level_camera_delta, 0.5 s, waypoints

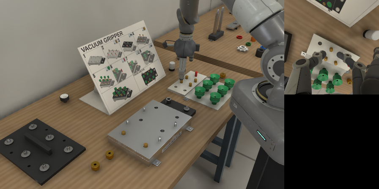R 196 642 1136, 0 100 1, 23 -1 97, 33, tips 0 -29 176, 30 124 157, 0 27 178, -30 124 157. Base. Camera 1510, 0 56 83, 100 0 0

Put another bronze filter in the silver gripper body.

R500531499499500501480t500511500i500500500m500490500r500500500 B500500500
